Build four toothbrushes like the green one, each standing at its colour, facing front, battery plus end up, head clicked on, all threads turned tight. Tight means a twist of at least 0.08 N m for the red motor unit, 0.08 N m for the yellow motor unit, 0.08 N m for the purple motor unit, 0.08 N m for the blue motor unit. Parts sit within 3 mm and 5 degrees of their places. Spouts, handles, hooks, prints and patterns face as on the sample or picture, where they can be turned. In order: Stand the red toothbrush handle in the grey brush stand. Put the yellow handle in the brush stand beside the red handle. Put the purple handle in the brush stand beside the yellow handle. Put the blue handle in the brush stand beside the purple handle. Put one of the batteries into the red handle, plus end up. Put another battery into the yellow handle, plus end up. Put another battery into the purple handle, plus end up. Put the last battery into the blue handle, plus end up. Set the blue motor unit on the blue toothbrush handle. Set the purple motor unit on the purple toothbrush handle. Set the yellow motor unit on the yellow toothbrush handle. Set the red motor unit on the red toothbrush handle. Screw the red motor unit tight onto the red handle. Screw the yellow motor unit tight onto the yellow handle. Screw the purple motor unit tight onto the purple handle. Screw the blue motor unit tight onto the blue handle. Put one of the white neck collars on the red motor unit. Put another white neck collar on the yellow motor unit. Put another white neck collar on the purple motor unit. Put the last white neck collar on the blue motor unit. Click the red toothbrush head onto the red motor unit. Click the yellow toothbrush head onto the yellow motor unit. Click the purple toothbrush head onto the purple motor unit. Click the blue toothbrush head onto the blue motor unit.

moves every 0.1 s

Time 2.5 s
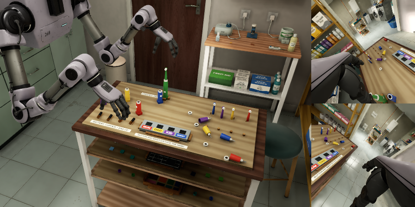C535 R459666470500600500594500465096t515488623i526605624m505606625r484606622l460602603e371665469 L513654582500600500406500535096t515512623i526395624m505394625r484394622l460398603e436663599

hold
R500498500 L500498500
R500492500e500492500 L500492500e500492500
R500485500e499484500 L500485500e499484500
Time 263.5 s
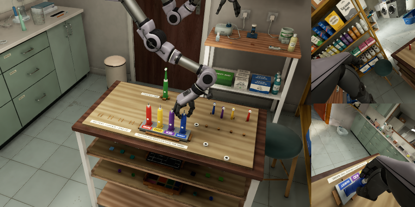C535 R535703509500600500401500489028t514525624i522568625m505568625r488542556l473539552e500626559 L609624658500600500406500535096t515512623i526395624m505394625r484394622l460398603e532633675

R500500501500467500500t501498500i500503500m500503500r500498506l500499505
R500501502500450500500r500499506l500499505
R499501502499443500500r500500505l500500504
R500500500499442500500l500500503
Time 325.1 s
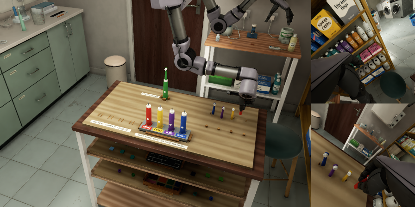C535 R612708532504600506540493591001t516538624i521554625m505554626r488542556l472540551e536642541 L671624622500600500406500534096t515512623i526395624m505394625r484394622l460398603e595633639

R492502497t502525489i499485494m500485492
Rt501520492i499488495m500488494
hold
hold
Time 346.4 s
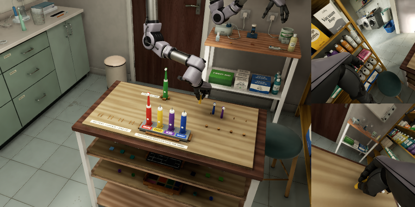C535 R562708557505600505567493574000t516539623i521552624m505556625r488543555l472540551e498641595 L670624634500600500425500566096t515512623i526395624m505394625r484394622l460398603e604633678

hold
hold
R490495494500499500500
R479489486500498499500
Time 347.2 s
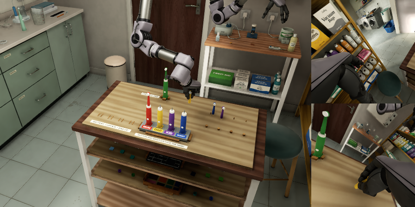C535 R543699546506600505562492578000t516539623i521552624m505556625r488543555l472540551e482636585 L670624634500600500425500566096t515512623i526395624m505394625r484394622l460398603e604633678

R457478471500495499500t501522491i499491496m500486492
R458479472500496499500t501520492i499492497m500486493
R458480473500496499500t501517493i500493497m500488493
R458480473500496499500
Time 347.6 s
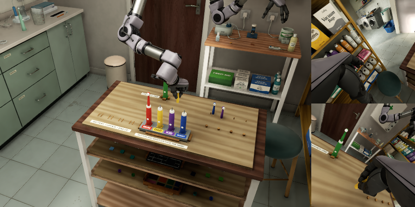C535 R526690534508600505557492582000t515538623i521552624m505556625r488543555l472540551e468626574 L670624634500600500425500566096t515512623i526395624m505394625r484394622l460398603e604633678

R456480472500495499500
R457481472500495499500
R462486476500496499500
R469490480500497500500
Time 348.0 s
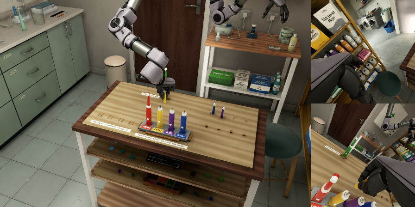C535 R509683523509599505552491585001t515538623i521552624m505556625r488543555l472540551e459614565 L670624634500600500425500566096t515512623i526395624m505394625r484394622l460398603e604633678

R480496487500498500500
R490499493
hold
hold
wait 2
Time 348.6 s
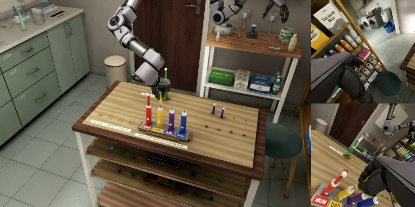C535 R505682521509599505550491586001t515538623i521552624m505556625r488543555l472540551e458611563 L670624634500600500425500566096t515512623i526395624m505394625r484394622l460398603e604633678

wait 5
R501500500i500494498m500487493
hold
hold
hold
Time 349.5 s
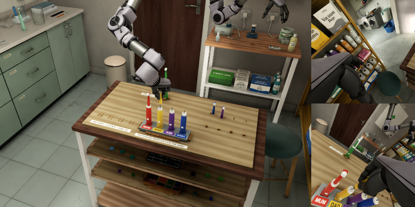C535 R505682521509599505550491586001t515538623i521552625m505556625r488543555l472540551e458611563 L670624634500600500425500566096t515512623i526395624m505394625r484394622l460398603e604633678

R500502500500502501500
R500504500500506501500
R500506500500508502500
R499505500500507502500
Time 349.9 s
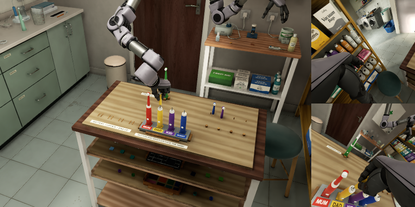C535 R505684521507600505557492582001t515538623i521552625m505556625r488543555l472540551e458611564 L670624634500600500425500566096t515512623i526395624m505394625r484394622l460398603e604633678

R500504500
R500503500
R500503500
R500503500
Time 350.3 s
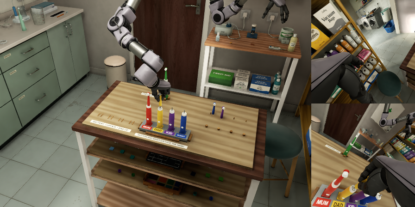C535 R505685521507600505559492581001t515538623i521552625m505556625r488543555l472540551e458612564 L670624634500600500425500566096t515512623i526395624m505394625r484394622l460398603e604633678

R500505499
R500505499
R501503500
R500500501t502521491i499492496m500486492
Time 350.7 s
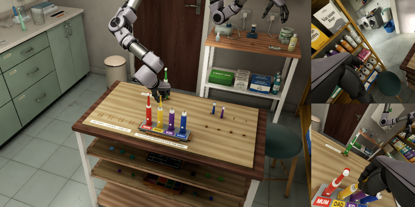C535 R505686521507600505559492581001t515538623i521552625m505556625r488543555l472540551e459613564 L670624634500600500425500566096t515512623i526395624m505394625r484394622l460398603e604633678

hold
R500500500i499493497
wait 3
Rt501517493i500494498m500487493
R500503501
R500505501
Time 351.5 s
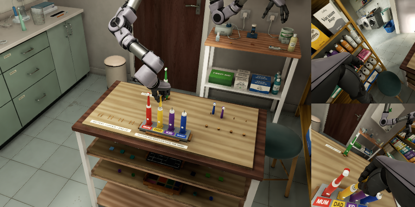C535 R505686521507600505559492581001t515539623i521552625m505556625r488543555l472540551e459613565 L670624634500600500425500566096t515512623i526395624m505394625r484394622l460398603e604633678

R500507502t502519492i500493497m500486492
R500509502t502522491i499492497m500485492
R500510503t502525489i499491496m500483491
R500508502t503526488i499490495m500483490
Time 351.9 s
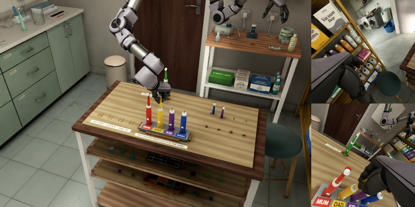C535 R506688521507600505559492581000t515539623i521552624m505556625r488543555l472540551e460614565 L670624634500600500425500566096t515512623i526395624m505394625r484394622l460398603e604633678

R499510502
R499512503500501500500i499491496
R499513504t503526488i499488495m500486494
R499515505
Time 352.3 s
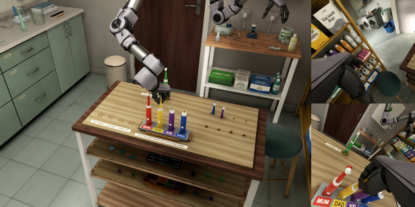C535 R505690521507600504559492580000t515540623i521552624m505557624r488543555l472540551e460615566 L670624634500600500425500566096t515512623i526395624m505394625r484394622l460398603e604633678

R500513503
R499516505
R499518506
R500501502500500500500
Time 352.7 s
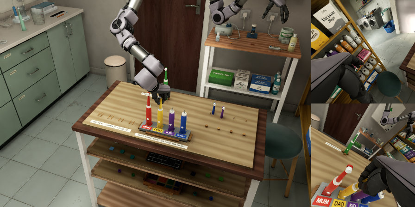C535 R505690521508600504559492580000t515540623i521551624m505557625r488543555l472540551e461615566 L670624634500600500425500566096t515512623i526395624m505394625r484394622l460398603e604633678

hold
hold
hold
R500503502
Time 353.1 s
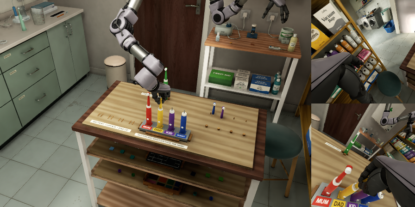C535 R506689521508600504559492580000t515540623i521552624m505557625r488543555l472540551e460615565 L670624634500600500425500566096t515512623i526395624m505394625r484394622l460398603e604633678

hold
R499502502500500501500
R498500502
R498497502
R498497501
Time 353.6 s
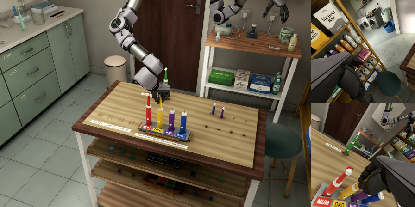C535 R505689522507600504559493580000t515540623i521552624m505557625r488543555l472540551e459614566 L670624634500600500425500566096t515512623i526395624m505394625r484394622l460398603e604633678

Rt502518492i499491496m500488494
Rt502517493i499492496
hold
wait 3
R499499500
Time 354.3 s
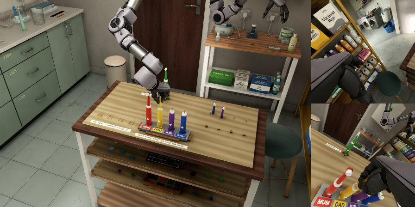C535 R505689522507600504559493580000t515539623i521552624m505557625r488543555l472540551e459614565 L670624634500600500425500566096t515512623i526395624m505394625r484394622l460398603e604633678

hold
hold
hold
R500502500
R500504500t502513495i500494498m500491496
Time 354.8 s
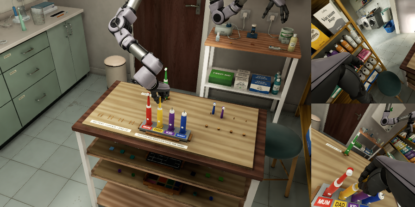C535 R505689521507600504559493580000t515539623i521552624m505557625r488543555l472540551e459614565 L670624634500600500425500566096t515512623i526395624m505394625r484394622l460398603e604633678

Rt501505499i500498500m500497499
Rt500499500i500501500m500501500
hold
Rm500501500
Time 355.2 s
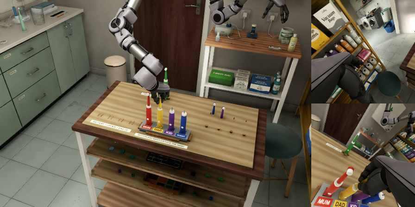C535 R505689521507600504559493580004t515537623i521553624m505559626r488543555l472540551e459614566 L670624634500600500425500566096t515512623i526395624m505394625r484394622l460398603e604633678

R500501500t500499500i500501500
Rt500497500i500503500m500502500
Rt500492500i501511500m500506499r500499503l500499502
Rt500488500i501514500m500510499r500499505l500499504
Rt500490501i501512501r500499505l500499504
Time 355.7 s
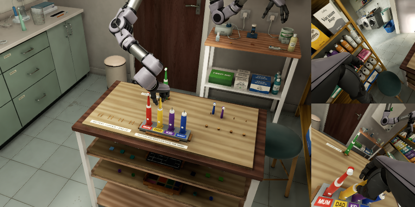C535 R505690521507600504559493580023t515528624i522565624m505567625r488542559l473539554e459614566 L670624634500600500425500566096t515512623i526395624m505394625r484394622l460398603e604633678

Ri501507501r500499505l500499505
Rr500499505l500499504
Rr500498504l500499504
Rr500499503
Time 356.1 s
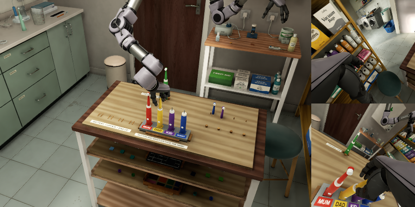C535 R505690521507600504559493580031t515524624i522569625m505570625r489540565l473538559e459614566 L670624634500600500425500566096t515512623i526395624m505394625r484394622l460398603e604633678

hold
hold
R500490500
R500478500
R499467499
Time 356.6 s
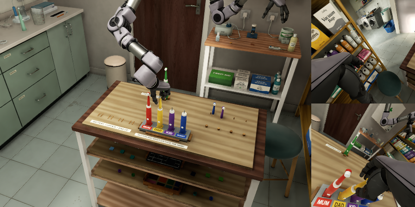C535 R505685521507600504559493580031t515524624i522569625m505570625r489540566l473538560e456611565 L670624634500600500425500566096t515512623i526395624m505394625r484394622l460398603e604633678

R501465500500502500500
R510469500500508501500
R521478501499514502500
R535493505499517503500
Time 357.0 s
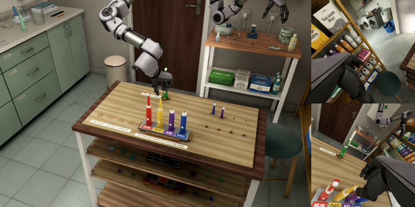C535 R508673521505600502567495574031t515524624i522569625m505570625r489540566l473538560e449601562 L670624634500600500425500566096t515512623i526395624m505394625r484394622l460398603e604633678

R544505508499518502500
R550513510499517501500
R549515510499515501500
R551517511499515501500
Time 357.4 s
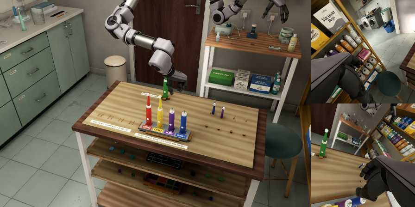C535 R527677525502600500583498556031t515524624i522569625m505570625r489540566l473538560e456614568 L670624634500600500425500566096t515512623i526395624m505394625r484394622l460398603e604633677

R549517513499514501500
R549518513499513501500
R548518513500512500500
R548518514500512500500
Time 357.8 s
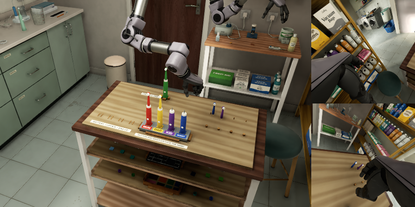C535 R548684530501600500592499540031t515524624i522569625m505570625r489540566l473538560e473630578 L670624634500600500425500566096t515512623i526395624m505394625r484394622l460398603e604633677

R548519515500511500500
R547519516500510500500
R547520516500511499500
R545521516500511499500
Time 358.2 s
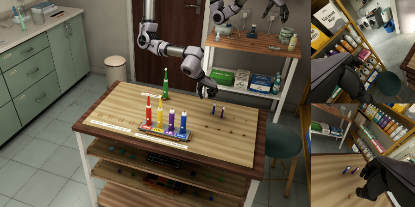C535 R567692536501600501597499525031t515524624i522570625m505570625r489540566l473538560e493639589 L670624634500600500425500566096t515512623i526395624m505394625r484394622l460398603e604633677

R545523516500510498500
R543526517499510498500
R540528517499510498500
R532528516500509497500
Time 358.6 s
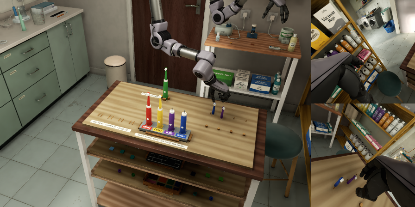C535 R585703543503600500599497510031t515524624i522570625m505570625r489540566l473538560e510641599 L670624634500600500425500566096t515512623i526395624m505394625r484394622l460398603e604633677

R525526512500508497500
R514519508500506498500
R506509504
R501503501499501499500
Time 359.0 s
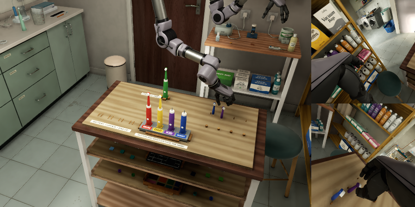C535 R592710547506600500600494502031t515524624i522570625m505570625r489540566l473538560e516641602 L670624634500600500425500566096t515512623i526395624m505394625r484394622l460398603e604633678

hold
hold
hold
R500512500
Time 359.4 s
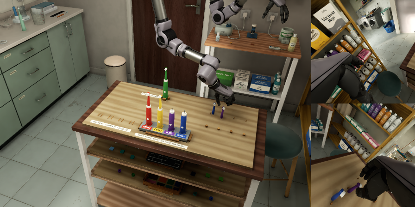C535 R592711547507600500600493502031t515524624i522570625m505570625r489540566l473538560e515641602 L670624634500600500425500566096t515512623i526395624m505394625r484394622l460398603e604633678

R501524500
R501529500
R500524500t500502500i500499500m500499501
R499519500t500505500i500495500m500496501
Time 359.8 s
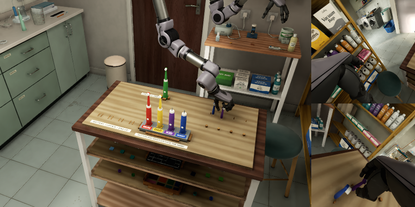C535 R593721547507600500600493502030t515524624i522569625m505570625r489540566l473538560e519639599 L670624634500600500425500566096t515512623i526395624m505394625r484394622l460398603e604633678

R499514500t500505500
R500508500t500505500i500495500m500494500
R500504500t500504500i500495500m500494500
Rt500504500i500495500m500494500
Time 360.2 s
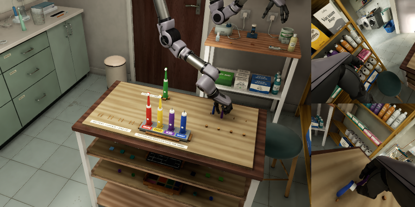C535 R592725547507600500600493502018t515531624i522563625m505563626r489540566l473538560e520638597 L670624634500600500425500566096t515512623i526395624m505394625r484394622l460398603e604633678

Rt500504500i500495500m500494500
Rt500504500i500495500m500494500
Rt500504500i500495500m500494499
Rt500505500i499495500m500494499
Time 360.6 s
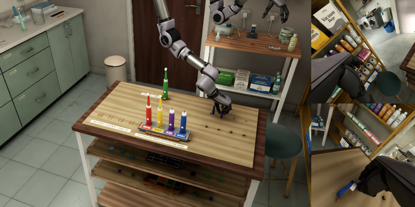C535 R593725547507600500600493502007t515535625i521557625m505556626r489540566l473538560e521638597 L670624634500600500425500566096t515512623i526395624m505394625r484394622l460398603e604633678

Rt499500500i499494500m500499500
Rt500506498i500497499m500497498
Rt502518493i499493496m500491495r500500498l500500498
Rt503524490i499491495m500489494r500500497
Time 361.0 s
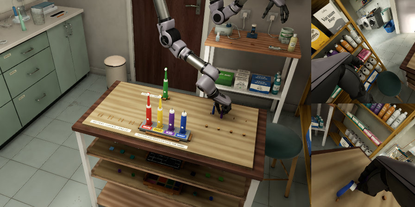C535 R592725547507600500600493502003t515536624i521554625m505555625r489540566l473538559e520638597 L670624634500600500425500566096t515512623i526395624m505394625r484394622l460398603e604633678

Rr500500497l500500497
Rt502521492m500489494r500500497
Rt502520492m500488494r500500497l500500498
R500498500r500500497l500500498
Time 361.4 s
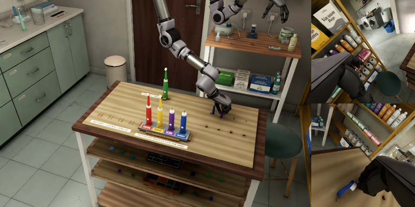C535 R592725547507600500600493502002t515538624i521554625m505555625r489540561l473538556e521638597 L670624634500600500425500566096t515512623i526395624m505394625r484394622l460398603e604633678

R501488500
R498478499r500501497l500500498
R484471493500504499500
R468469486500508499500t502522491i499490496r500501497l500501498
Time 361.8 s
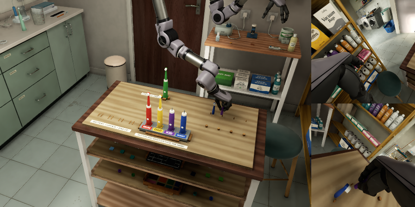C535 R591717546507600500600493500002t515538624i521554625m505555625r488541558l473538554e515640601 L670624634500600500425500566096t515512623i526395624m505394625r484394622l460398603e604633678

R457471482500510500500t502524489i499488495m500486492r500501498l500501498
R457474482499509500500t503527488i499487495m500485492
R456475481499509500500t503528487i499486494m500484491r500501499l500501499
R454476481499510500500l500501499
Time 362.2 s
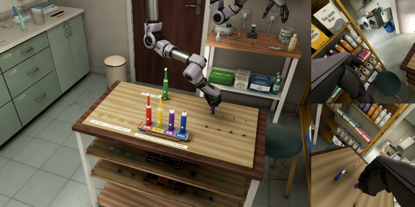C535 R573706539507600497599492487001t515538624i521553625m505555625r488542556l473539552e496643602 L670624634500600500425500566096t515512623i526395624m505394625r484394622l460398603e604633678

R455476480500510499500l500501499
R456477481500510499500
R455477480499510500500
R455478481499510500500
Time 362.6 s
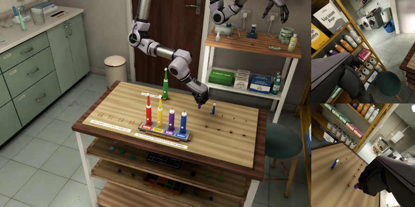C535 R554696530507600495596492473001t515538624i521553625m505555625r488543556l472540551e475639598 L670624634500600500425500566096t515512623i526395624m505394625r484394622l460398603e604633678

R454478480499510499500t503525489i499488495m500485492
R453479480499510499500t502523490i499489495
R454480481499510500500t502521492i499490496m500487493
R455481481499509500500t502519492i499491496
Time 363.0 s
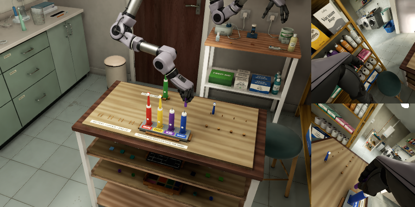C535 R536687522507599493591491459001t515538624i521553625m505555625r488543556l472540551e453627590 L670624634500600500425500566096t515512623i526395624m505394625r484394622l460398603e604633678

R459484482499508500500
R466489485500507500500t502520492
R479495491500505500500
R489499495
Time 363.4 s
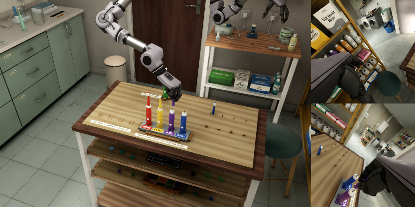C535 R522682516506599492586490451001t515538624i521553625m505555625r488543556l472540551e439611583 L670624634500600500425500566096t515512623i526395624m505394625r484394622l460398603e604633678

hold
hold
hold
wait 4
R500501500
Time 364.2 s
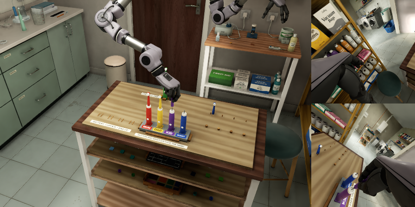C535 R521682516506599491586490450001t515538624i521553625m505555625r488543556l472540551e439610583 L670624634500600500425500566096t515512623i526395624m505394625r484394622l460398603e604633678

R500503499502501501500
R500505498503501501500
R500505498
R500504499
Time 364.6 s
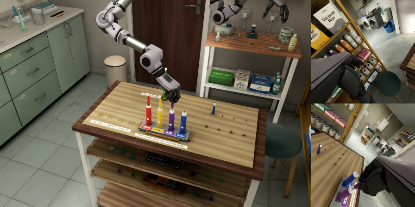C535 R521684515505600494586492449001t515538624i521553625m505555625r488543556l472540551e440612582 L670624634500600500425500566096t515512623i526395624m505394625r484394622l460398603e604633678

R500503500
R500503500
R500504500
R500505500
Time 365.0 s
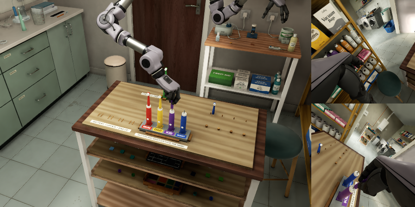C535 R521685515505600494586492449001t515538624i521553625m505555625r488543556l472540551e441613583 L670624634500600500425500566096t515512623i526395624m505394625r484394622l460398603e604633678

R500505500
R500503500
R500500500t502521492m500486493
Rt502524490i499489496m500485492
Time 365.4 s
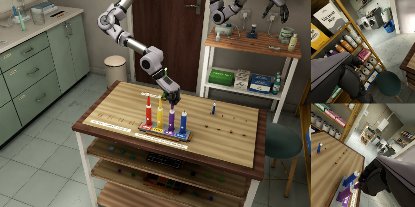C535 R521686515505600494586492449001t515538624i521553625m505555625r488543556l472540551e442614584 L670624634500600500425500566096t515512623i526395624m505394625r484394622l460398603e604633678

hold
Ri499489495
hold
hold
